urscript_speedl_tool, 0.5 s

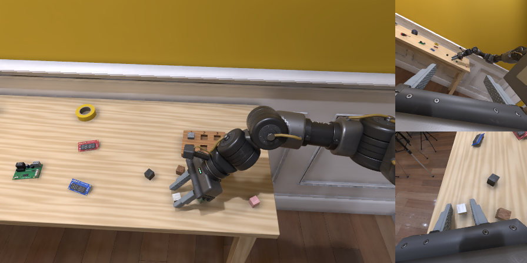R -48 645 330, -70 69 -19, -26 0 97, 40. L -24 404 -343, 0 7 100, 98 -22 2, 110. Camera 672, 1 76 64, 100 -1 0

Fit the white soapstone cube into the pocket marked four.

speedl(in_tool([0.000, 0.001, 0.001, 0.00, 0.00, 0.00]), a=5) # right
rq_move(255) # right
speedl(in_tool([0.000, 0.000, 0.000, 0.00, 0.00, 0.00]), a=5) # left
rq_move(0) # left
